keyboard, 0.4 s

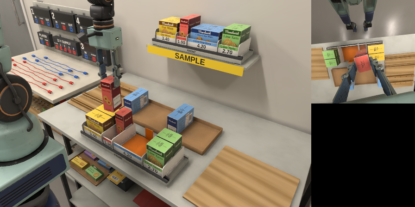R -164 359 751, 0 100 0, -88 0 48, 44. Base. Camera 665, 0 52 85, 100 1 0

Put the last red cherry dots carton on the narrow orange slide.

> a5 f30 s9 e7 x2
